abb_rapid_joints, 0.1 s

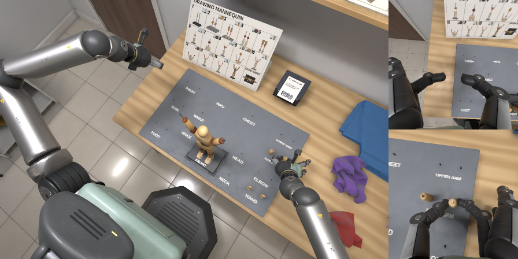R joints 105 67 -123 118 -37 -23 -154, 584 -293 54, 58 15 -80, 25 -97 0, 11, tips 0 -16 144, 23 88 140, 0 13 146, -23 87 140. L joints 137 59 -123 111 -69 2 -130, 597 342 263, 50 0 -87, 0 -100 0, 26, tips 0 23 129, 23 -100 132, 0 -21 131, -23 -103 129. Torso joints 648. Base. Camera 256 -161 1049, 22 25 -94, 55 -83 -9
T_ROB_R: MoveAbsJ [104.7,66.9,-123.4,117.9,-37.1,-22.8,-153.8], vmax, fine, tool0;
T_ROB_R: g_MoveTo 11.3;
T_ROB_R: Set_thumb [0.0,-15.9,144.3];
T_ROB_R: Set_index [23.0,87.6,140.3];
T_ROB_R: Set_middle [0.0,13.1,146.4];
T_ROB_R: Set_ring [-23.0,87.1,139.9];
T_ROB_L: MoveAbsJ [137.3,59.2,-123.4,111.4,-69.5,1.6,-130.3], vmax, fine, tool0;
T_ROB_L: g_MoveTo 26.4;
T_ROB_L: Set_thumb [0.0,23.0,128.7];
T_ROB_L: Set_index [23.0,-99.9,131.6];
T_ROB_L: Set_middle [0.0,-21.1,130.7];
T_ROB_L: Set_ring [-23.0,-102.7,128.9];
Set_torso [647.9];
Set_base [0.0,0.0,0.0];

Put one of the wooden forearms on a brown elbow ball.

T_ROB_R: MoveAbsJ [109.8,66.5,-122.8,120.5,-42.7,-21.0,-149.8], vmax, fine, tool0;
T_ROB_R: g_MoveTo 0.1;
T_ROB_R: Set_thumb [0.0,-4.3,139.8];
T_ROB_R: Set_index [23.0,82.2,143.1];
T_ROB_R: Set_middle [0.0,-5.5,137.4];
T_ROB_R: Set_ring [-23.0,81.2,143.0];
T_ROB_L: MoveAbsJ [137.3,59.3,-123.4,111.4,-69.4,1.5,-130.3], vmax, fine, tool0;
T_ROB_L: g_MoveTo 26.6;
T_ROB_L: Set_thumb [0.0,22.9,128.8];
T_ROB_L: Set_index [23.0,-103.7,127.7];
T_ROB_L: Set_middle [0.0,-21.2,130.7];
T_ROB_L: Set_ring [-23.0,-102.7,128.8];
Set_torso [648.8];
Set_base [-0.2,0.0,0.0];
